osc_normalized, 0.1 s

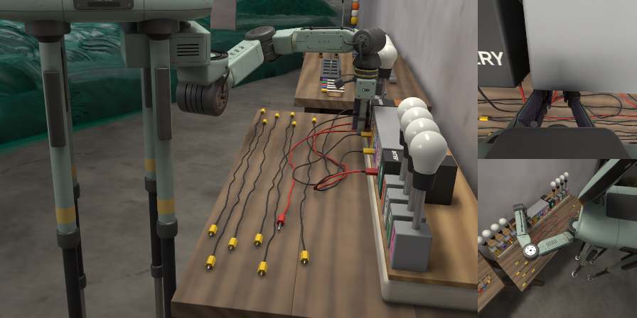R 679 -32 96, 1 0 -100, -38 -93 0, 16. Base. Camera -54 -1389 588, 25 90 -37, 97 -26 2

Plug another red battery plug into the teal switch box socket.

[0.000, 0.000, 0.000, 0.003, 0.003, -0.001, 0.56, 0.000, 0.000, 0.000]
